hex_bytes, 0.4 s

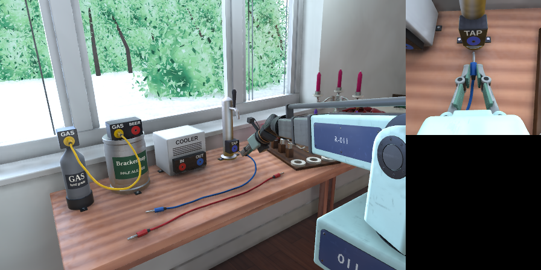R 165 425 1127, -41 67 63, 84 0 55, 13. Base. Camera 1269, -2 29 96, 100 5 0

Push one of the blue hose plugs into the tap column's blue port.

8D78158B28437FD7E7FFC800800800
